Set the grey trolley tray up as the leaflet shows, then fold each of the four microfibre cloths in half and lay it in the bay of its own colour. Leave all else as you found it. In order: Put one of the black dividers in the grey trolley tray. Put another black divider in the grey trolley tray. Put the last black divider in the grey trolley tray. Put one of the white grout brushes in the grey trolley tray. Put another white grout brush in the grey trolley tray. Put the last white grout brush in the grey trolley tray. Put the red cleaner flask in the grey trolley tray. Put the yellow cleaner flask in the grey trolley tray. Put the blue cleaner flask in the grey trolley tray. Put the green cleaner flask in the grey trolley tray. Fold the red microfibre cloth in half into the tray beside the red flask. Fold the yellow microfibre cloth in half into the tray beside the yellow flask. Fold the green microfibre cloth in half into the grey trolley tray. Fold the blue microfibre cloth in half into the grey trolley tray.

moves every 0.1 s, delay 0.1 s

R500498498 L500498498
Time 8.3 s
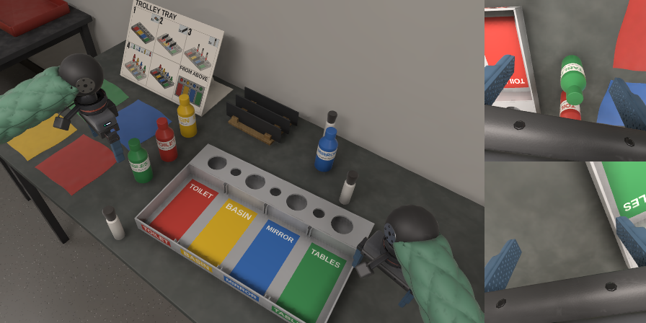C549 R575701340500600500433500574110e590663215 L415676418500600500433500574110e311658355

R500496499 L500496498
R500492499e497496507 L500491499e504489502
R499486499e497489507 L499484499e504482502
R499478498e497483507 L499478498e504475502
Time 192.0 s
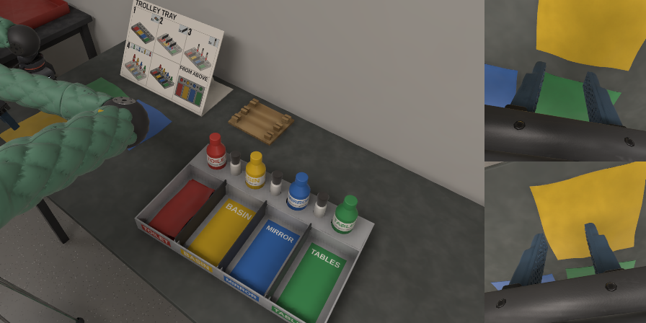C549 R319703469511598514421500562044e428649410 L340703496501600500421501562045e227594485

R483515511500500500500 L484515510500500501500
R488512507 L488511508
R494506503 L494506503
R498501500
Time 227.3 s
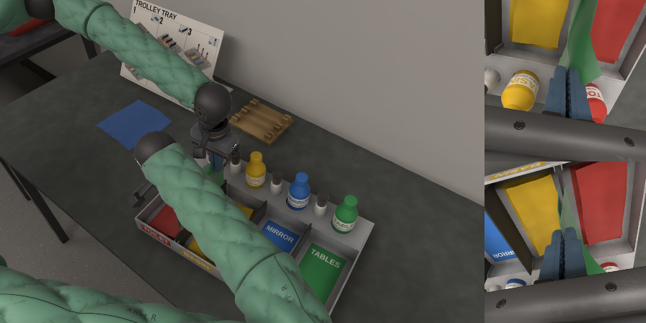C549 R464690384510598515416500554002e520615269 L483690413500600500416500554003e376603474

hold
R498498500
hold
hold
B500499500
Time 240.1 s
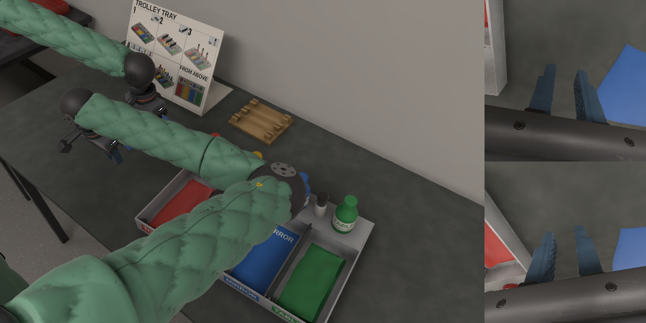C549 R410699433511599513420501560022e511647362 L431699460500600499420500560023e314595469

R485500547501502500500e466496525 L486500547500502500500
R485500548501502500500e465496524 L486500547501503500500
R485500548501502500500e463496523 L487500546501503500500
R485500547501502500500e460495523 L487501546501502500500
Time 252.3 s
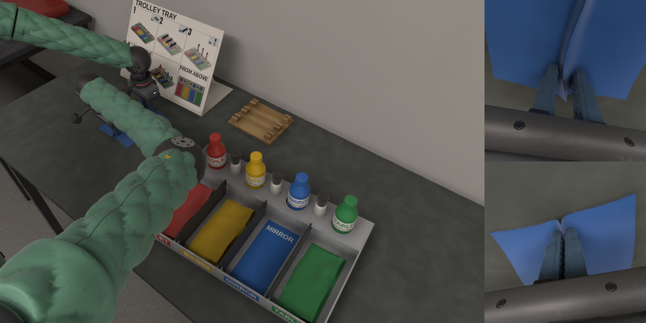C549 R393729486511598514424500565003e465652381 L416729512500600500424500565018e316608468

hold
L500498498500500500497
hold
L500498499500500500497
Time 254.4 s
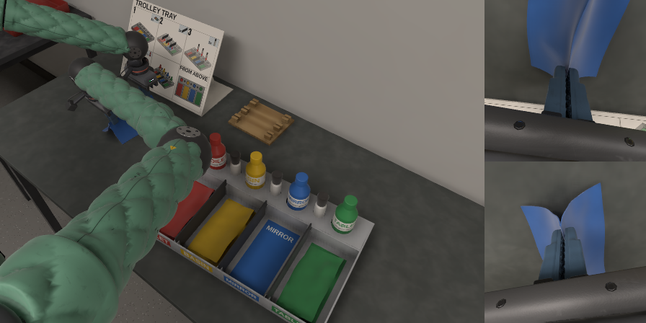C549 R393714486511598513424500565002e470644383 L416714512500600499424501565003e310600468

R501473498 L500474499
R501474498 L500475498
R500474497 L500475496
R501475493e501489504 L502475493
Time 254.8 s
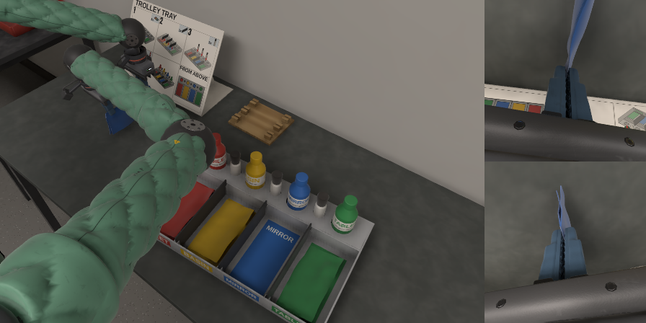C549 R393704486511598513424500565002e472641384 L415704512500600499424501565003e307597467

R503476487 L503476487e503493501
R506480478 L505481477
R509485469500499500500 L508484469501499501500
R511492460500498500500 L510491460500498501500
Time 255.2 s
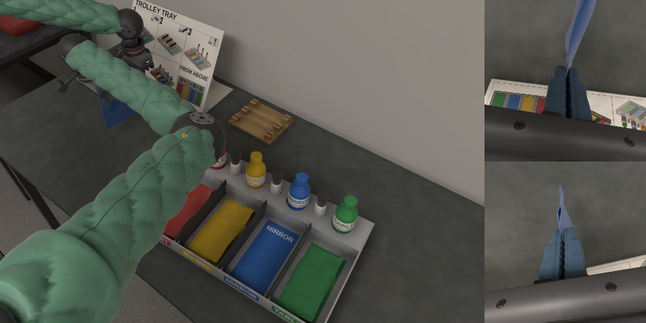C549 R395695479511598513424500565002e481638382 L417695505500600500424500564003e305593467

R514494453500497500500 L512494453500497500500e506501502
R514496450 L512496451500497500500
R514497449499498500500e530508483 L512496450
R513497449499498500500e529506483 L511496451499498500500e511501503
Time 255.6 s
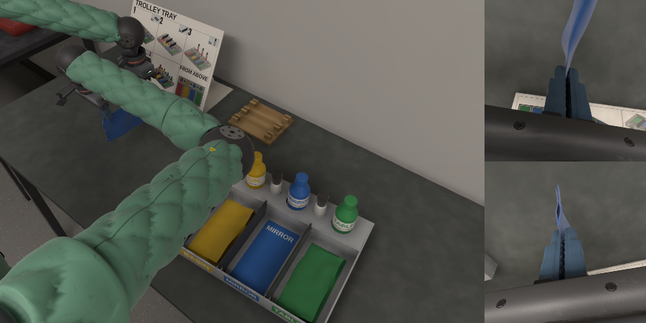C549 R401693460511598515422499562002e496641374 L422693486500600500421500561003e306593467

R513497450499498500500 L511496451499497500500
R514497450499498500500 L512495450
R515497448499497500500 L513496449500498500500
R515497449e526505479 L514496450500498500500e520502505
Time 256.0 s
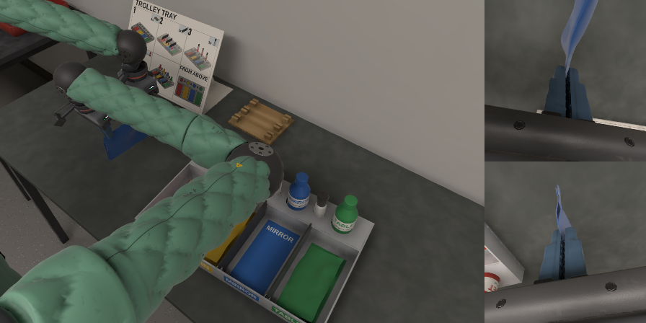C549 R407692440510598515420499559002e510644364 L427692466500600500419500559003e310592468

R516497449499498499500e527503478 L516497451500497500500e525501505
R519497452499497499500e528502476 L520497454e530502506
R523498454499497500500e531502472 L524497455499498500500e535505506
R529498458e533501469 L529497459e540505506
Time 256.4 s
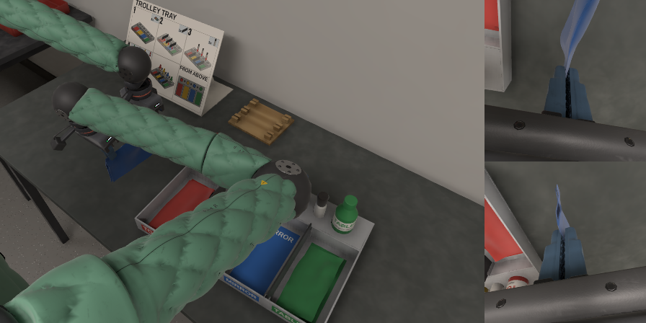C549 R414691419510598515417500556002e522645354 L435691446500600500417500556003e321592470

R534498460e534501465 L533497462500499500500e545505505
R539498464e536497462 L538497466500499500500e550505504
R541498468500499500500e536494460 L541497470e552506502
R542498471e535492458 L542498472e552506500
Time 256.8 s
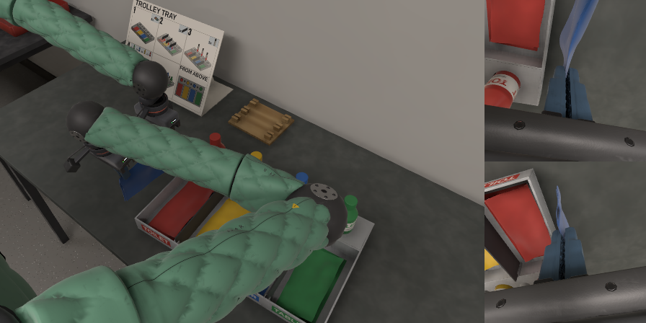C549 R429691404510598515417500556002e537643338 L449691431499600500416500555003e341593472

R542499472e533492456 L542499473e551507498
R544498473 L543498473e551507496
R544499473 L542498474500499500500e550507494
R545498473 L543498473e551507492
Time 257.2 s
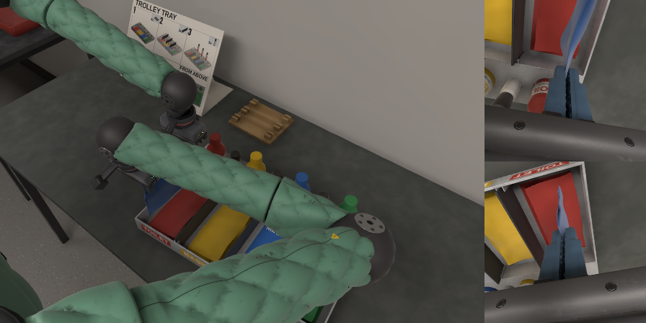C549 R447690393510598515416500555002e551639318 L467691421499600499416500555003e362595470

R542499473499499500500 L542500474e549509490
R538501476 L537501476e545510489
R532503480 L530503481e536510490
R527507482500500499500 L524506484e532510490
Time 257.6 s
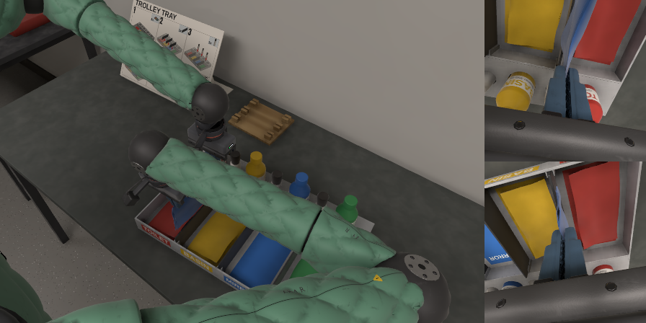C549 R464691383509599515416500554002e561635299 L484691411499600500416499554003e380597466

R523506485 L522506486
R522509485 L521508487
R521510486 L520510486
R520511486 L519511486
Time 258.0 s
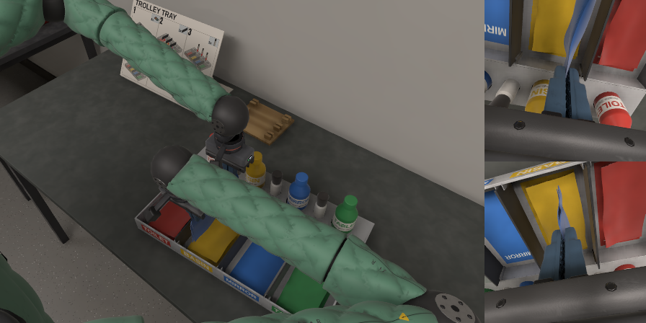C549 R475695376510598515416500554002e564634285 L494695405499600500416499554003e391600462

R519511487 L519512487
R520512487 L519511487e525511488
R519512486 L519511487
R516509488 L515509489
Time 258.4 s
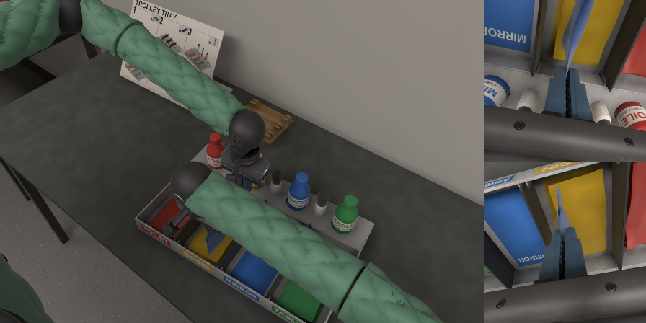C549 R484700370510598515416500554002e566633272 L503700399499600500416499554003e401604458

R511506492e503496484 L510507491
R505503496e502496493 L505503496
hold
L499498500500499499500
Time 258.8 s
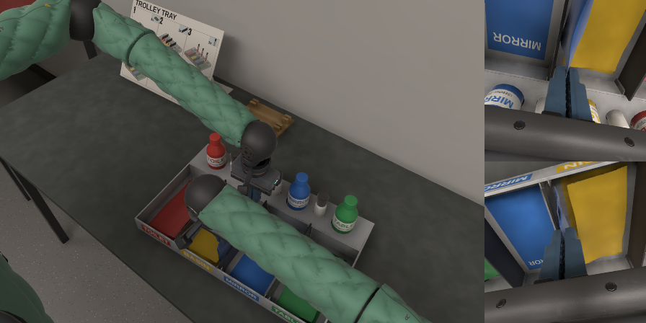C549 R489703367510598515416500554002e567632268 L507703396499600500416499554003e404606456

hold
R499499500
hold
hold
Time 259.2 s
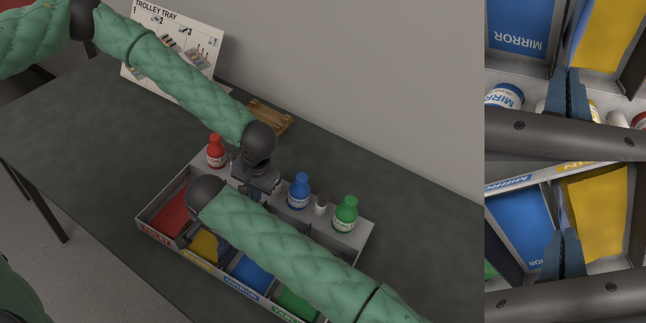C549 R489703367510598515416500554002e567632268 L507703396500600499416500553003e404606456

R498499500 L498498500
R497499501 L497498501
hold
hold
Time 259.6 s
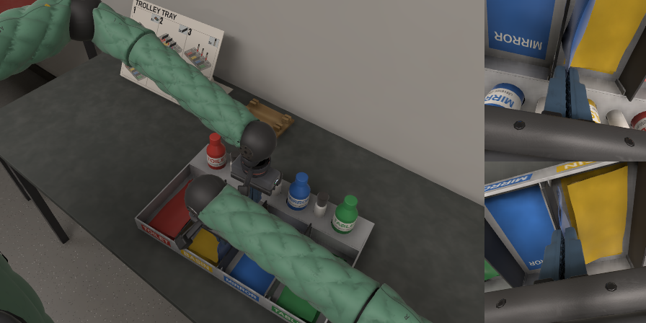C549 R488703368510598515416500554002e567632269 L507703396500600500415500553003e403606456

hold
hold
hold
hold
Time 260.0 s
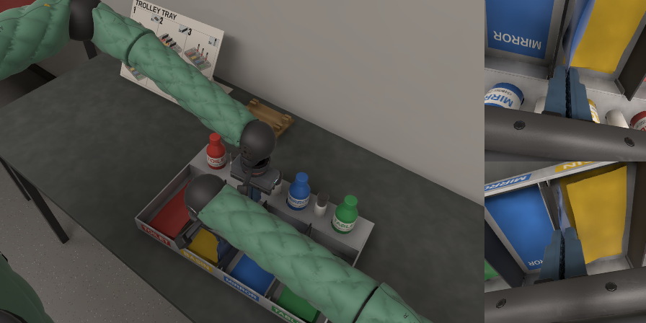C549 R488703368510598515416500554002e567632268 L507703396500600500415500553003e403606456

L498499500
hold
hold
hold
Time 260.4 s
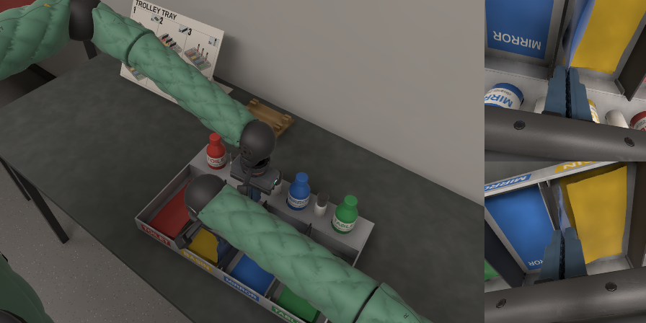C549 R488703368510598515416500554002e567632268 L507703397500600500415500553003e403606456

hold
R501500498 L501500498
R504502496501500501500 L504502496501500501500
R507504494 L507504494
R509506493501500502500 L509506493501500502500
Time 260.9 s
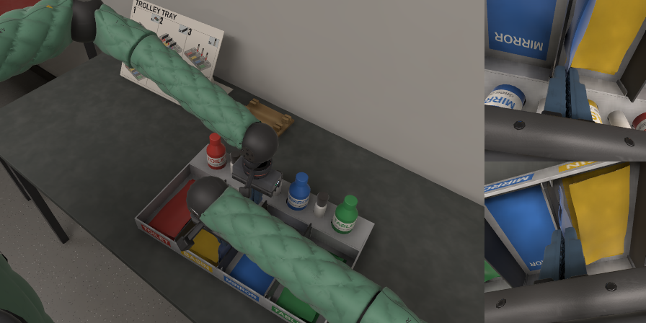C549 R490704366509598516416499554002e567632265 L509705395499600500416499554003e406607454

R510507492501500502500 L510507493501500502500
R510507493501500502500 L510507492
R509507492501500502500 L509506493502500501500e518506488
R508506493 L509506493502500502500e519505487
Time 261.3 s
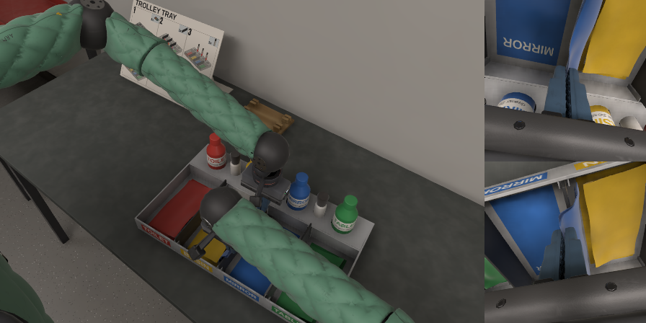C549 R495708363506598517416496554002e567631257 L513708392496600502416496554003e412609451

R509506493502499501500 L509506493e520507486
R509507493502499502500 L509507492501500501500
R509507493502500502500 L508507493501500501500
R508507494501500502500 L508507494501500502500
